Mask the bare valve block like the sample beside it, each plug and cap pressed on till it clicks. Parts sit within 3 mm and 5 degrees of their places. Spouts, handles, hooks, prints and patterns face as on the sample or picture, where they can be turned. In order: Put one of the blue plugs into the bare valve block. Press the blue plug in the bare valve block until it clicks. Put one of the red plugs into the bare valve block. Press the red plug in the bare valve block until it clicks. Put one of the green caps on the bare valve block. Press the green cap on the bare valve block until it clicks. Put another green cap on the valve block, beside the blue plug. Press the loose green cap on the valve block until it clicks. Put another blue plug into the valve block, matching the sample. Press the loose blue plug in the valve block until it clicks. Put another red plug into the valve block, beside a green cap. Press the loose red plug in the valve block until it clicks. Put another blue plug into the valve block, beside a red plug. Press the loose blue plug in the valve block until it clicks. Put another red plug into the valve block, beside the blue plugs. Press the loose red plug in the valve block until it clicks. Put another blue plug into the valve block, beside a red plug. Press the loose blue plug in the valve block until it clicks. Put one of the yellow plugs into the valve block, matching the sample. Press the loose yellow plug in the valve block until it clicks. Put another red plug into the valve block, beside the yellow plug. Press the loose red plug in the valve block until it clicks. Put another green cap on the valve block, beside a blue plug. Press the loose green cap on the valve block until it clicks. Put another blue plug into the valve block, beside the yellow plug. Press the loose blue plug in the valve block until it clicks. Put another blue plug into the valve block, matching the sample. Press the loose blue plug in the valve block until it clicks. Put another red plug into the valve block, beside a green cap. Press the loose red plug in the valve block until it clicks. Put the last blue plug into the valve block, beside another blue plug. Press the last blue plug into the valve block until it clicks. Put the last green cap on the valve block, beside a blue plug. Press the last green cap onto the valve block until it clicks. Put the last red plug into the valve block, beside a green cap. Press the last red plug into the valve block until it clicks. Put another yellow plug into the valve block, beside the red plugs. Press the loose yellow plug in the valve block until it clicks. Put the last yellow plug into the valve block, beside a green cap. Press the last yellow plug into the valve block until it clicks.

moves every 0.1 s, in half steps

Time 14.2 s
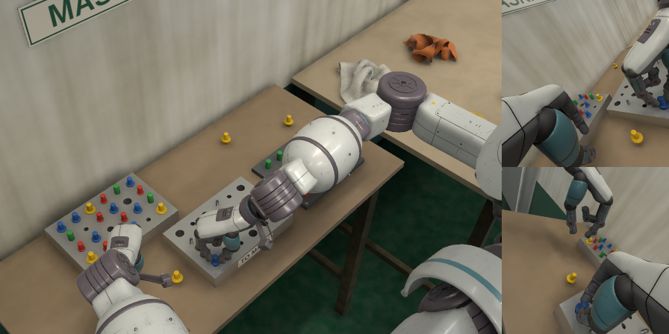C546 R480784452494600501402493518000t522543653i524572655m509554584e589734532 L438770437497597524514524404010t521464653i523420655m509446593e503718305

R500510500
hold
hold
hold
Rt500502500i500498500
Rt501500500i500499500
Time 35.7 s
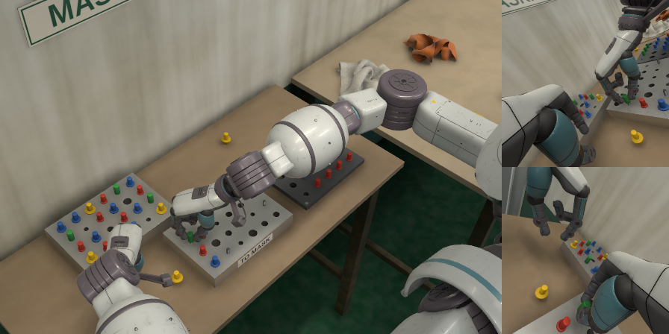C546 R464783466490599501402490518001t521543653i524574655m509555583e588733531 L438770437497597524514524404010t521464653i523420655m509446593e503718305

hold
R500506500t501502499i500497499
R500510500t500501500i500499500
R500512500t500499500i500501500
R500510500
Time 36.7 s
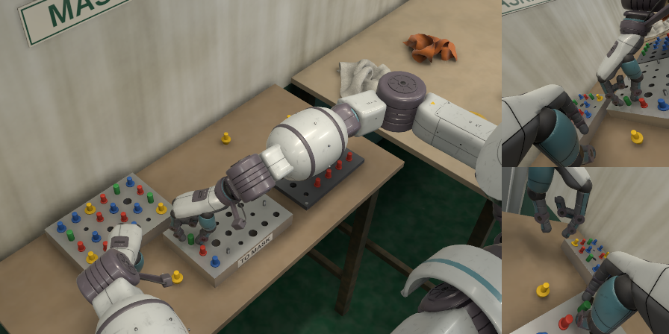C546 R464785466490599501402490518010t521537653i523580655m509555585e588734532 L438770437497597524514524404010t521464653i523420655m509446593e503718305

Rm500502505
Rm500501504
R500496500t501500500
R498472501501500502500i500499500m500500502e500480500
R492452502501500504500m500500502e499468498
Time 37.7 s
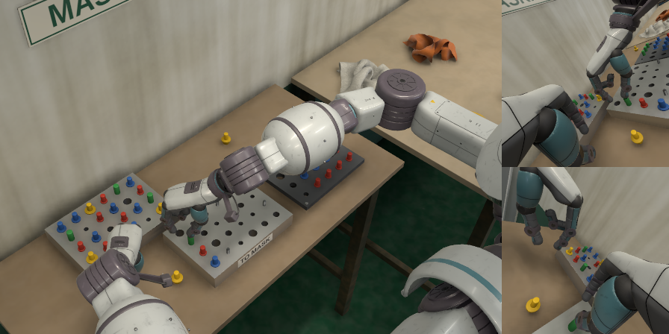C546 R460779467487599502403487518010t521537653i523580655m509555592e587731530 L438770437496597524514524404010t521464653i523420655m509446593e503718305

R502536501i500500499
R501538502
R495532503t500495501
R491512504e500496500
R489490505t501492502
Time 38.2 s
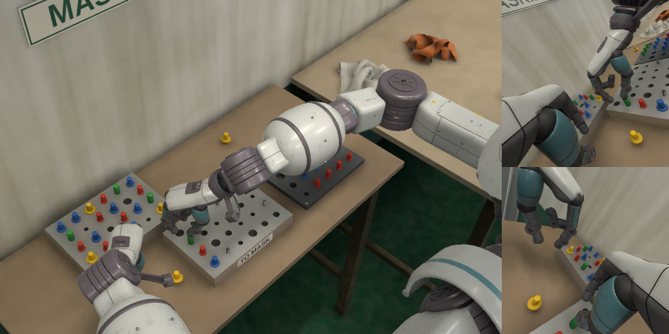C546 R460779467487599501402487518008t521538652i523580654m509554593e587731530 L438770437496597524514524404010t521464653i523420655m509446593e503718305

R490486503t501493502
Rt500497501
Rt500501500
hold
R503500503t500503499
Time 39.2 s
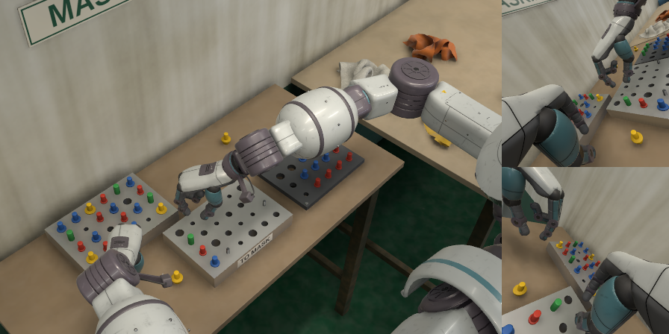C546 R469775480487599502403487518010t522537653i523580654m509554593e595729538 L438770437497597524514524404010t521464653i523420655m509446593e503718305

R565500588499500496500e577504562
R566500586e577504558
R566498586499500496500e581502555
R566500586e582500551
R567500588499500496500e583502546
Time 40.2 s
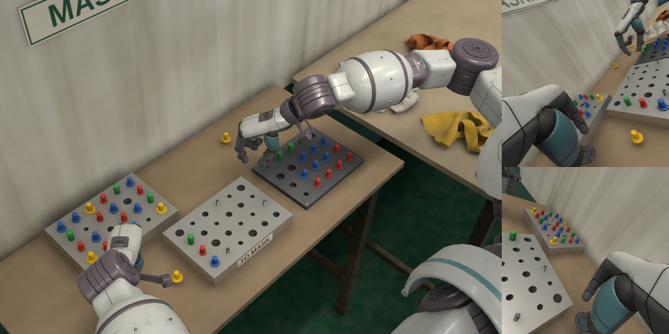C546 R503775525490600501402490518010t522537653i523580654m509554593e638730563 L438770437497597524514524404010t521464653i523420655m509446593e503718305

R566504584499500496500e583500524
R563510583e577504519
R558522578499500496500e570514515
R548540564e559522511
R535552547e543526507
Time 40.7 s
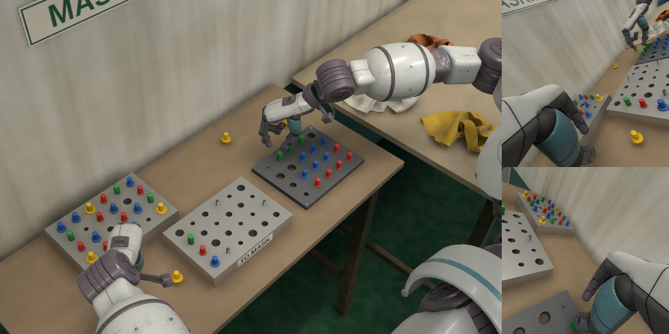C546 R518781544492600501402492518010t522537653i523580654m509554593e658733568 L438770437497597524514524404010t521464653i523420655m509446593e503718305

R519558524e521526503
R506552509
R500540500
R499530498
R500516500
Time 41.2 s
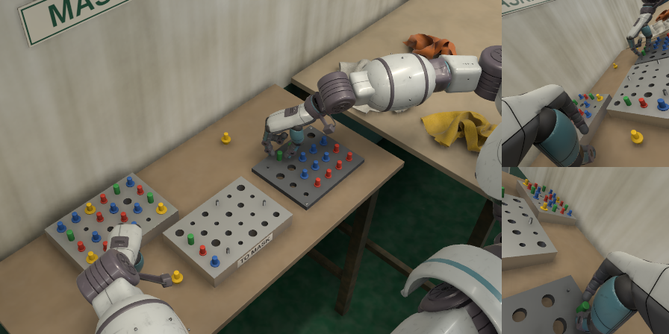C546 R519792546493600501402493518010t522537653i523580654m509554593e661739568 L438770437497597524514524404010t521464653i523420655m509446593e503718305

R500506500
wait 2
Rt499502500i500498500
Rt499503500i500497500
Rt500503500i501496500
Rt500503500i500496500
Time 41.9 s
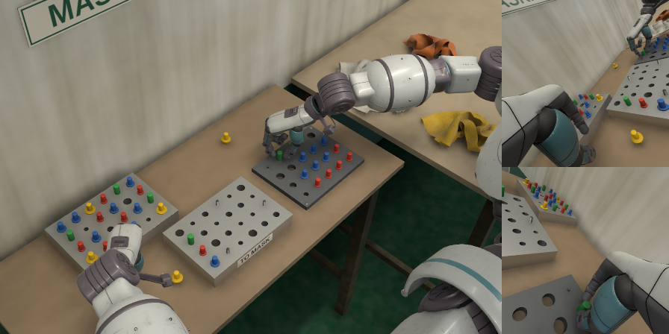C546 R519792546493600501402493518006t521539653i524576655m509554592e661739568 L438770437497597524514524404010t521464653i523420655m509446593e503718305

Rt500503500i500496500
Rt500503500i500496500
Rt500503500i500496500
Rt501500500i500499500
Rt501503499i501497499m500500498
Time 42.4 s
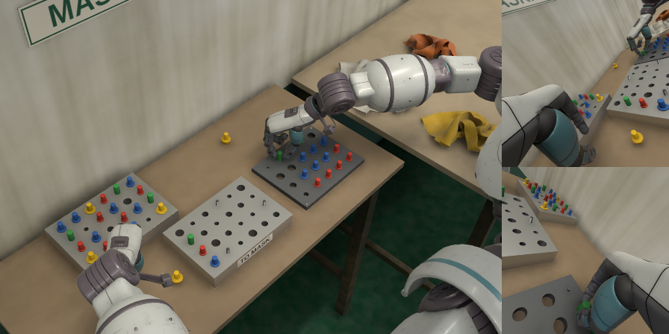C546 R519792546493600501402493518003t521541653i524573655m509554592e661739568 L438770437497597524514524404010t521464653i523420655m509446593e503718305

Rm500499496
Rt500505499i500495499
Ri500496499m500500496
R500498500m500500496
R500492500m500500496
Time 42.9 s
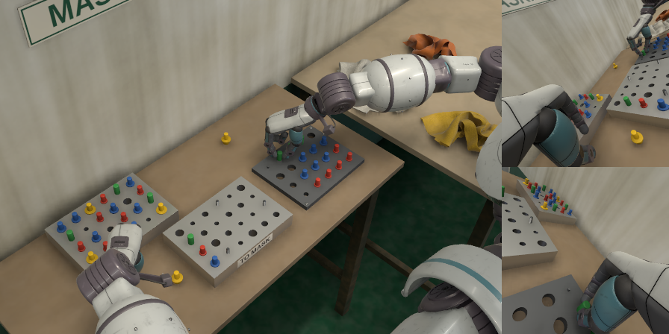C546 R519792546493600501402493518001t521542653i524572655m509554586e661739568 L438770437497597524514524404010t521464653i523420655m509446593e503718305

R500484500m500500497
R500478500
R500468500
R500458500
R494448487e489468499
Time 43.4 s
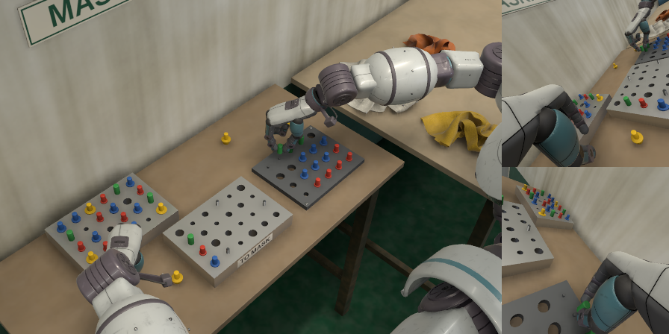C546 R519784546493600501402493518001t521542653i524572655m509554584e661737568 L438770437497597524514524404010t521464653i523420655m509446593e503718305

R486444464t502505499m500501499e479462497
R475452438
R467474416
R461490401
R461500399e429488484
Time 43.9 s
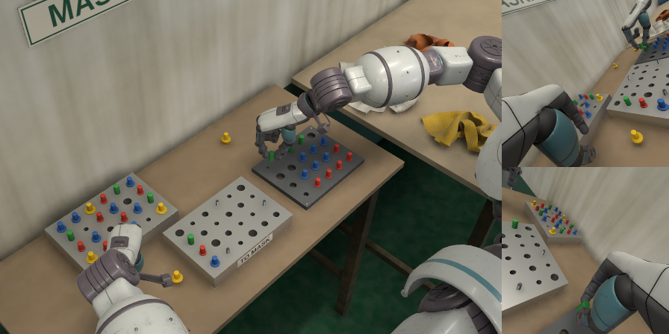C546 R512776526493600501402493518001t522542653i524573655m509555583e650731566 L438770437497597524514524404010t521464653i523420655m509446593e503718305

R461500399e426488480
R461500399e421488475
R461498399
R463498398
R463498398e420490465
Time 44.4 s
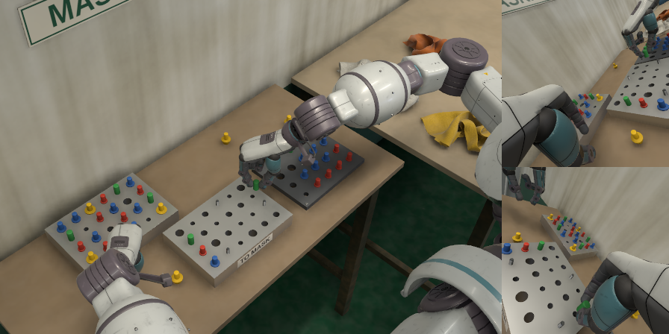C546 R502776500493600501402493518001t522542653i524573655m509555583e630729560 L438770437497597524514524404010t521464653i523420655m509446593e503718305

R462500396
R461498399
R461502399
R461500401e421490451
R464500402
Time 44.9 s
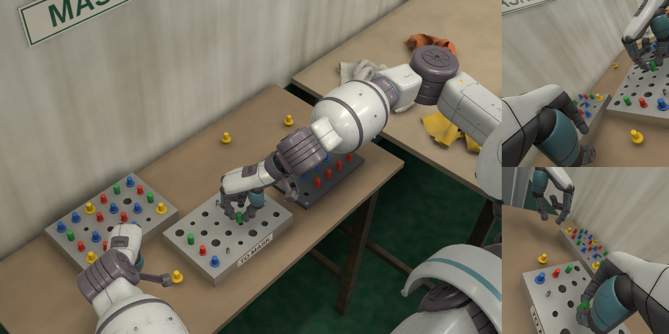C546 R492776474493600501402493518001t522542653i524573655m509555583e609727549 L438770437497597524514524404010t521464653i523420655m509446593e503718305

R466498412
R472502425
R480508449
R491518473e481504484
R498520494
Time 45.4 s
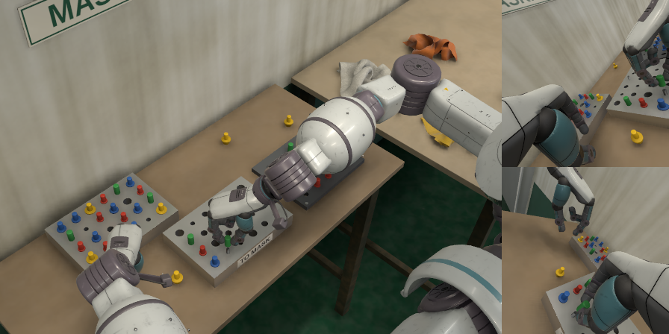C546 R486778460493600501402493518001t522542653i524573655m509555583e597727539 L438770437497597524514524404010t521464653i523420655m509446593e503718305

hold
hold
hold
hold
R498506499
R498510499
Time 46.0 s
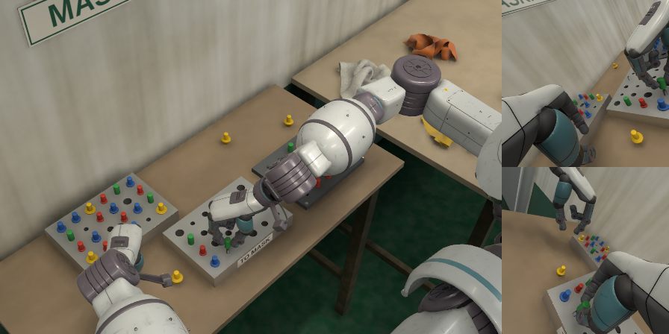C546 R486779460493600501402493518001t522542653i524573655m509555583e597728539 L438770437497597524514524404010t521464653i523420655m509446593e503718305

R498514499
R500512500
R500512500
R500510500
R500508500
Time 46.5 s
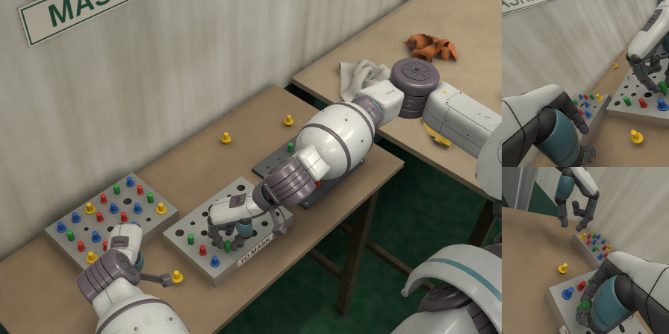C546 R486782460493600501402493518001t522542653i524573655m509555583e597730539 L438770437497597524514524404010t521464653i523420655m509446593e503718305

hold
hold
hold
R500506500t500502499i500498499
R500512500t500499500i500499500
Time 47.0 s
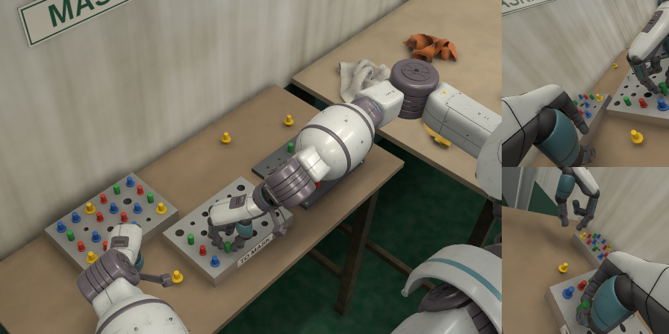C546 R486783460493600501402493518002t521542653i524573655m509555583e597730539 L438770437497597524514524404010t521464653i523420655m509446593e503718305

R500512500i500501500
R500508500
R500504500t500499500i500501500
Ri500502500
Rt500495500i499505500m500500501
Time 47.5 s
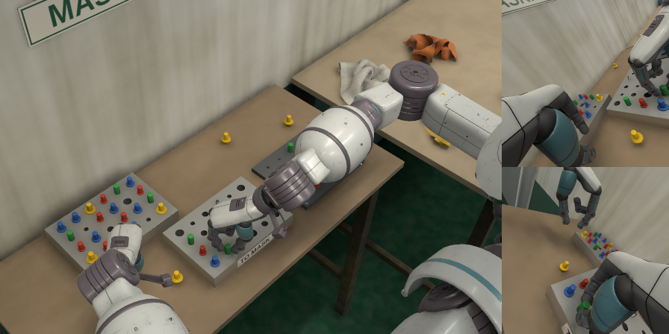C546 R486785460493600501402493518005t521540653i524575655m509555583e597732539 L438770437497597524514524404010t521464653i523420655m509446593e503718305

Ri499505500m500500503
Rt500497500
Ri500502500m500500503
Rm500500503
R500496500
R498474501501500504500m499500503e502480501
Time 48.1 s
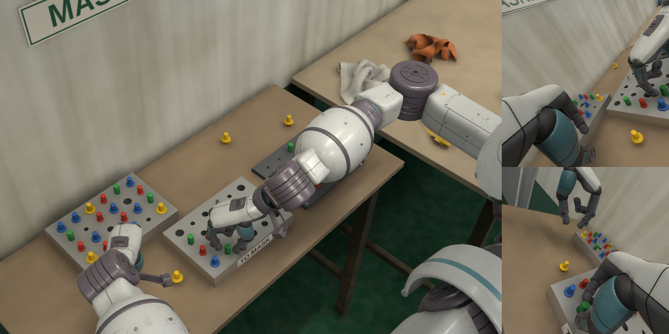C546 R486785460493600501402493518011t521536653i523580655m509555588e597732539 L438770437497597524514524404010t521464653i523420655m509446593e503718305

R494452502502500508500m499500503
R482456503503500510500
R472482503502500508500m500500502
R476510502502500506500m500500502
R488524501
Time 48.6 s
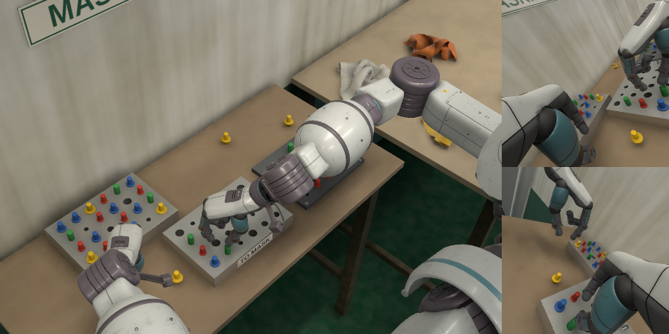C546 R482778461487599502403487518011t521536653i523580655m508555592e596729538 L438770437496597524514524404010t521464653i523420655m509446593e503718305

R500530500
R504536501
R501538502
R497532503e503508503
R491510504t501495502e500496500
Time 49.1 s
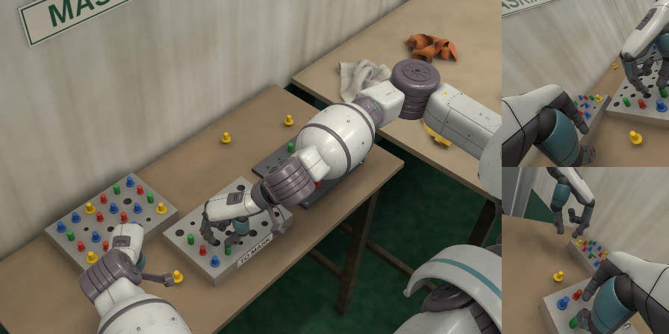C546 R483779460487599502403486518006t521540652i523580655m508555592e596730539 L438770436496597524514524404010t521464653i523420655m509446593e503718305

R488490503t502494503e497488497
R490486503t501494502
Rt501498501
Rt500501500
Rt500502499
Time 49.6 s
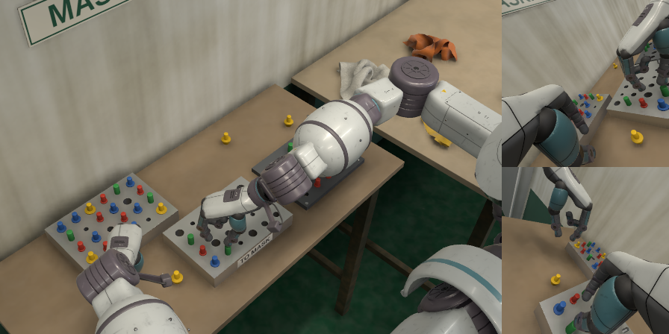C546 R481777461486599502403486518013t522534654i523580655m508555592e596728538 L438770437497597524514524404010t521464653i523420655m509446593e503718305

R501498502
R510492514
R525482531499500498500t499500500
R544484557e552490542
R559494575499500498500e573494555
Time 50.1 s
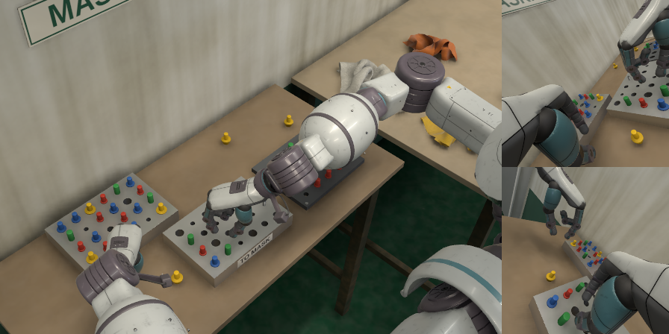C546 R486775467487599503403486518011t522536653i523580655m508555592e601727543 L438770436497597524514524404010t521464653i523420655m509446593e503718305

R568502585e589500563
R569502587499500496500e593504560
R566500586e593504554
R568502585499500496500e593502548
R568500585499500496500e596498543
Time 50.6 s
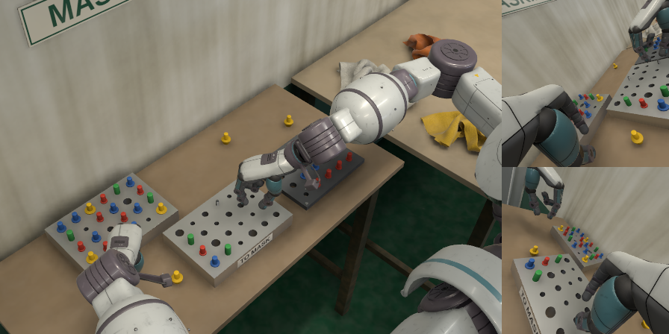C546 R503775489488599502402488518011t521536653i523580655m508555592e625727558 L438770437497597524514524404010t521464653i523420655m509446593e503718305

R566500586499500496500e597498538
R566500586499500496500e596500533
R568502585499500496500e599502530
R568500585499500496500
R566502586499500496500
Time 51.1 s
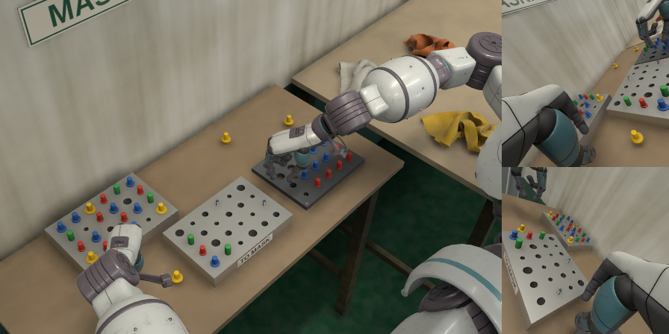C546 R521775511490599501402490518011t521536653i523580655m508555592e651728566 L438770437497597524514524404010t521464653i523420655m509446593e503718305

R563514583499500496500e595506516
R560526577499500496500
R550540563
R537552546
R519558524
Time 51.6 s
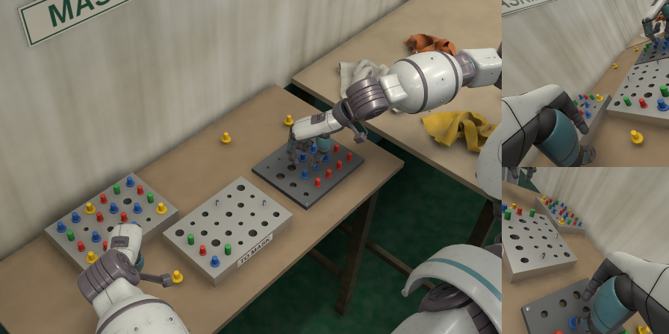C546 R535782529492600501402492518011t521536653i523580655m508555592e671733569 L438770437496597524514524404010t521464653i523420655m509446593e503718305

R506554509499500498500
R500542500e496516499
R499528498
R500514500
hold
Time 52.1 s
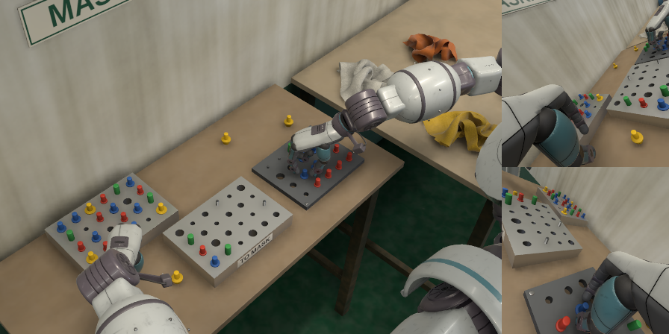C546 R536792530493600501402493518011t521536653i523580655m508555592e672738569 L438770437497597524514524404010t521464653i523420655m509446593e503718305

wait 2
Rt500502500i500498500
Rt500506500i500495500
hold
Rt500505500i500495500
Rt500505500i501495500
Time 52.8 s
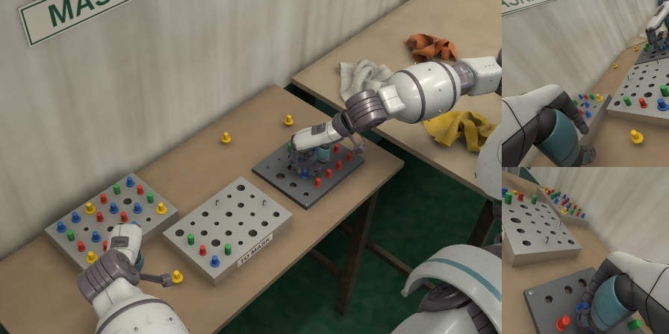C546 R536792530493600501402493518003t521541653i524575655m508555592e673738569 L438770437497597524514524404010t521464653i523420655m509446593e503718305

Rt500505500i501495500
Rt500501500i500498500
Rt500503498i500496498m500499499
R500502500t501504498i501495498m500499496
Rt501507498i501494498
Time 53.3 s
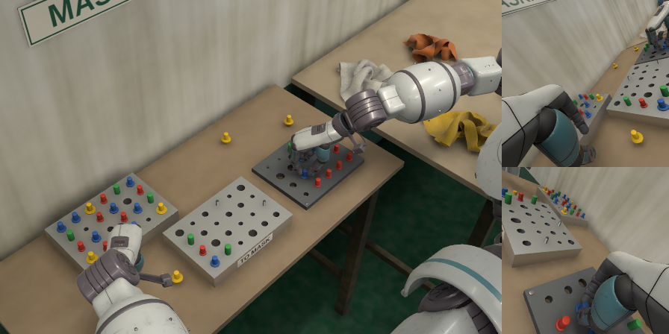C546 R536792530493600501402493518000t521543653i524572655m508554591e672738569 L438770437497597524514524404010t521464653i523420655m509446593e503718305

Rm500500496
R500494500t500506499m500500496
R500488500m500500496
R500480500
R500474500m500501497
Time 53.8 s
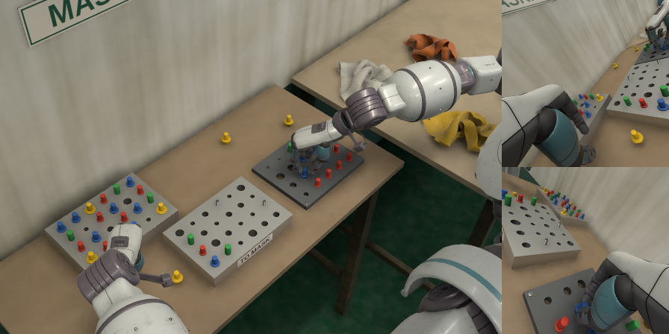C546 R536790530493600501402493518000t521544653i524572655m508554585e673737569 L438770437497597524514524404010t521464653i523420655m509446593e503718305

R500462500
R498452499e491470498
R484440488e477462498
R468436473e458460497
R447444456e432464493
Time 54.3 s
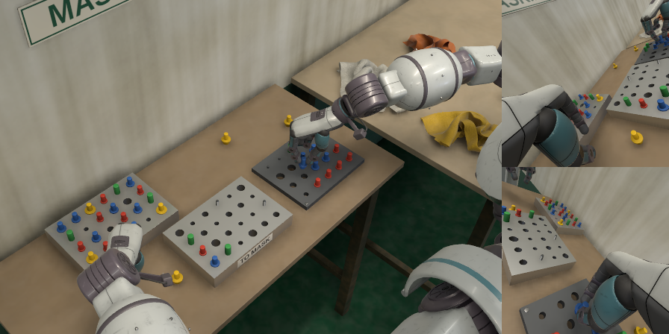C546 R533777527493600501402493518000t521544653i524572655m508555583e669729569 L438770437496597524514524404010t521464653i523420655m509446593e503718305

R431462442
R422482434502500499500
R420494432e393492479
R419500430e396488474
R419500430e397494469
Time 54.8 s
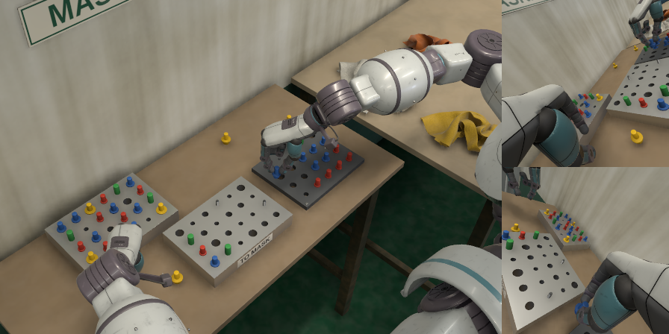C546 R514772511494600501402494518000t521544653i524572655m508555583e643725564 L438770437497597524514524404010t521464653i523420655m509446593e503718305

R419498430e402494466
R419500430e403498462
R420498432e406494457
R420502432e407496452
R419500430e410498449
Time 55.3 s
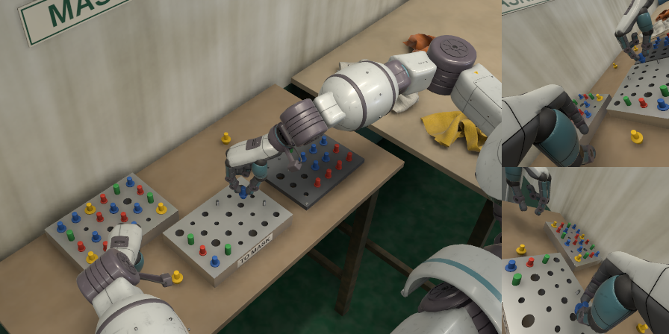C546 R493772493494600501402494518000t521544653i524572655m508555583e618723554 L438770437497597524514524404010t521464653i523420655m509446593e503718305

R419500430e413502446
R422504434e419504445
R428510438e425502443
R444524451
R460534465
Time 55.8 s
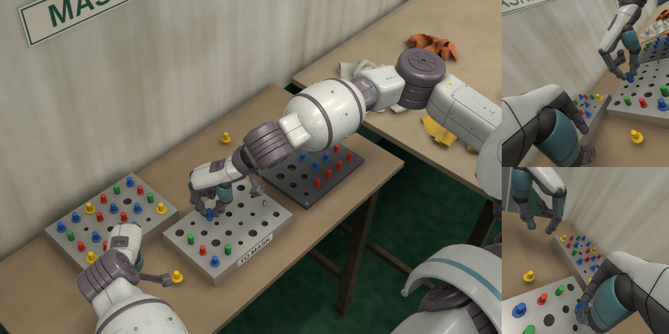C546 R474774477494600501402494518000t521544653i524572655m508555583e598724540 L438770437496597524514524404010t521464653i523420655m509446593e503718305

R479538483
R493530496
R501518502
hold
hold
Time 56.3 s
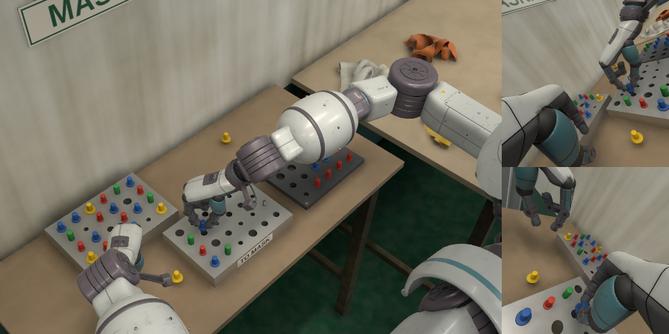C546 R471780475493600501402493518000t521544653i524572655m508555583e595728538 L438770437497597524514524404010t521464653i523420655m509446593e503718305

hold
R501504498
R503510497
R504514499
R500514500
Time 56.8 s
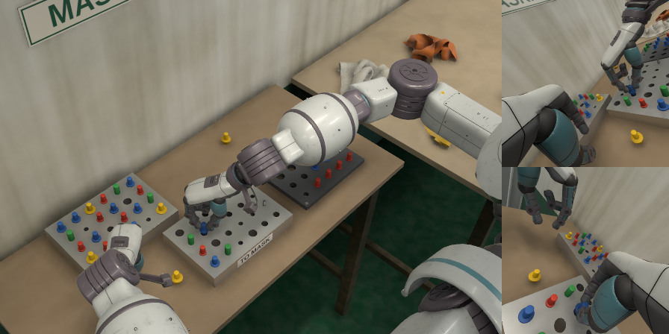C546 R472782474493600501402493518000t521544653i524572655m508555583e595729538 L438770437497597524514524404010t521464653i523420655m509446593e503718305

R500516500e498502499
R500516500
hold
R500502500
hold
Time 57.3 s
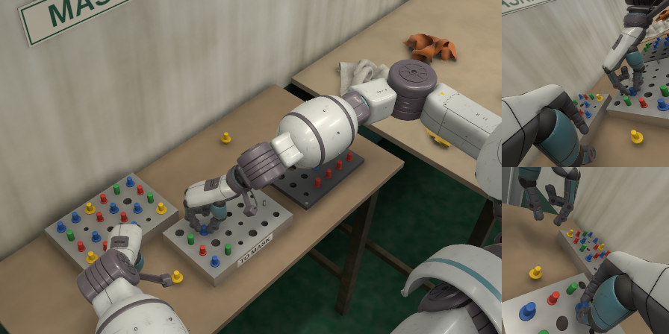C546 R472785474493600501402493518000t521544653i524572655m508555583e595730538 L438770437497597524514524404010t521464653i523420655m509446593e503718305

hold
Rt501503499i501497499
Rt500499500i500499500
Ri500501500
Rt500499500
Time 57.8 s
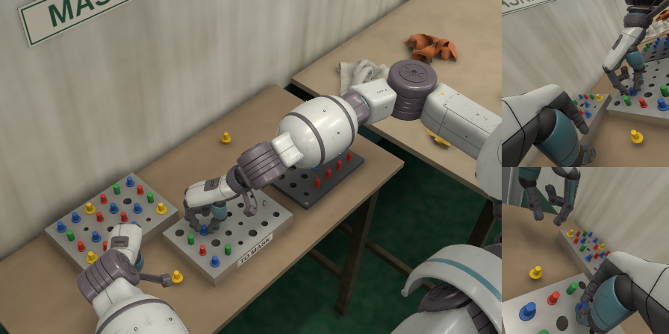C546 R472785474493600501402493518002t521542653i524573655m508555583e595730538 L438770437497597524514524404010t521464653i523420655m509446593e503718305

Rt500499500i500501500
Rt500499500i500502500
Rt500495500i499505500m500500501
Rt500495500i499506500m500499504
Rm500498505
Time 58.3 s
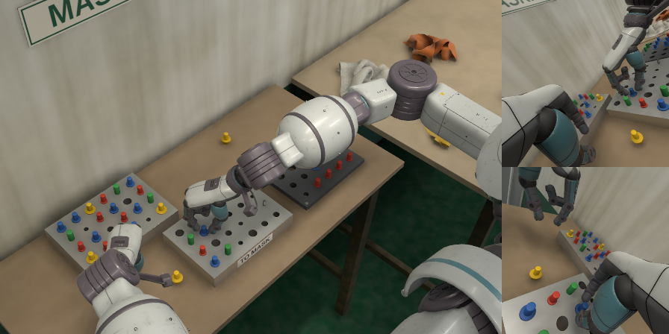C546 R472785474493600501402493518009t521538653i523579655m508555586e595730538 L438770437497597524514524404010t521464653i523420655m509446593e503718305

Rm500499505
Rm500499504
Rm500500503
R498488501501500502500m500500503
R496466501502500506500
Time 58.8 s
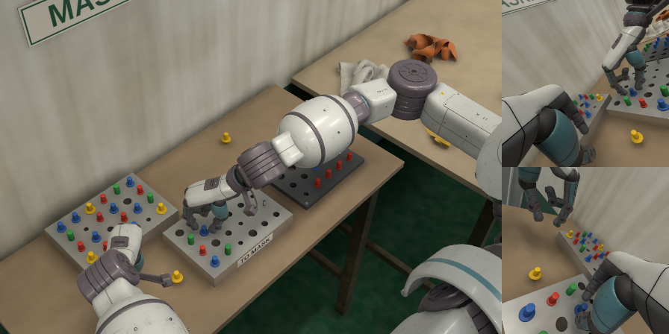C546 R471783474492600501402492518010t521537653i523580655m508553591e595730538 L438770437497597524514524404010t521464653i523420655m509446593e503718305

R488458503500500508500m500501502
R474474505501500510500
R470498506502500508500
R482518501e492506494
R496528499e498510499
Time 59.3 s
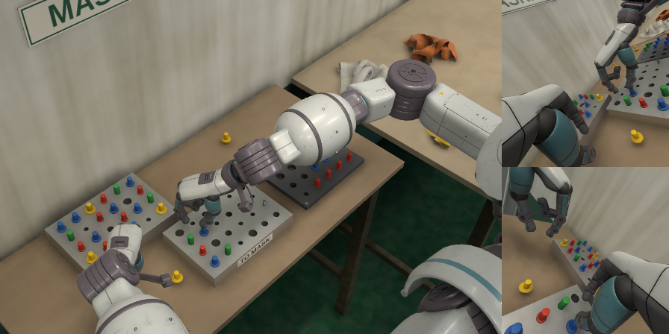C546 R466780475486599502403486518009t521538653i523580655m508554593e594729537 L438770437497597524514524404010t521464653i523420655m509446593e503718305

R504532499e503516503
R504536501e503520503
R501536502t502495501e501516502
R494522502e498508499
R490498503t502491503e497492497
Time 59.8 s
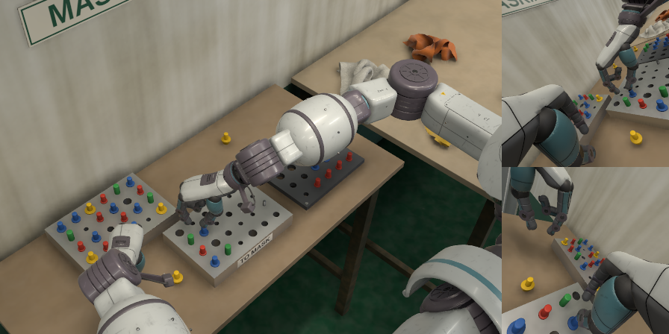C546 R467780475487599502402487518006t521541652i523580655m508554593e594729537 L438770437496597524514524404010t521464653i523420655m509446593e503718305

R490486503t502490503
R496486501t502492502
Rt500499500
R502496499t499503499
hold
